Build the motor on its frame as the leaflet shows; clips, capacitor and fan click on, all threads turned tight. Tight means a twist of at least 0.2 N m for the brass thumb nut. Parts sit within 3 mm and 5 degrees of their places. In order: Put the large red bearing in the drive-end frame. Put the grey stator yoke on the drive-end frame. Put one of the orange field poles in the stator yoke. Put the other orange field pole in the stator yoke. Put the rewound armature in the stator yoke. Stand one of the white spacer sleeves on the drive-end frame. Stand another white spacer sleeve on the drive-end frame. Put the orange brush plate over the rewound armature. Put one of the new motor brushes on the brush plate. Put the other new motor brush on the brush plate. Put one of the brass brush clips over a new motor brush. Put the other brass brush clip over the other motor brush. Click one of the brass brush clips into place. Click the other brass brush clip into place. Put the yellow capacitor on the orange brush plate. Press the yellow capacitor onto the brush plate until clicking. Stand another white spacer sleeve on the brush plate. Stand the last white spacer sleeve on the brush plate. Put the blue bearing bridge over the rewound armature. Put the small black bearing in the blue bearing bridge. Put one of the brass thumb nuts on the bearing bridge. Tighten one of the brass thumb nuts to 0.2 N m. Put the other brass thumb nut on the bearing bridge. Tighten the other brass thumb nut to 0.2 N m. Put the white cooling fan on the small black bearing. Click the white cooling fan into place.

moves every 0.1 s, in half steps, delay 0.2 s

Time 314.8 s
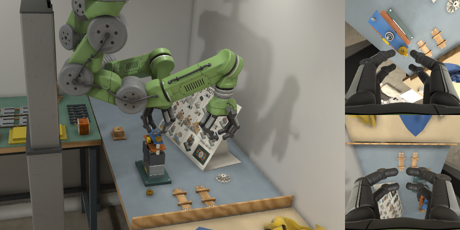C525 R549656560500600500406499466014t518485631i518515631m482515631r482485630e478621552 L499665591500600499590499456030t519523647i518477647m482477647r482523647e440625636

R495502611501492498500 L528494597503500500500e494500515
R481514603502490501500e507506528 L528500597e496504512
R461530586502486501500e499500514 L528504597e499502512
R440546548503486500500e485500507 L529504596e503498510
R424562506501486498500e469508492 L527504595e511502508
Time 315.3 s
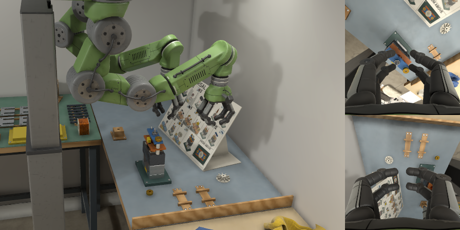C525 R545659590499600499410499456014t518485631i518515631m482515631r482485630e480622559 L508662619500600499590500456030t519523647i518477647m482477647r482523647e438624641

R416566473502488497500e457510481 L527502595e518506509
R416566455504488498500 L529504596
R420564451504488498500 L529504596
R420564451501490498500 L530504597
R423564453500490500500 L530504597
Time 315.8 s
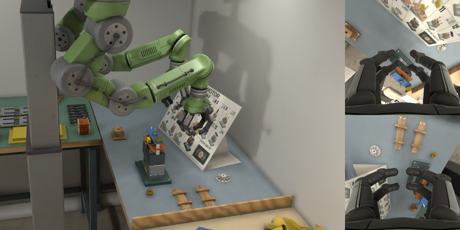C525 R527674586500600500415500447014t518485631i518515631m482515631r482485630e459628548 L515663642500600499590500456030t519523647i518477647m482477647r482523647e442624643

R423564453499490502500 L530504594
R423564453499490502500 L527502585
R424562451500490500500 L523502574
R429556455500490500500 L515502553
R437550461500492500500 L509500534
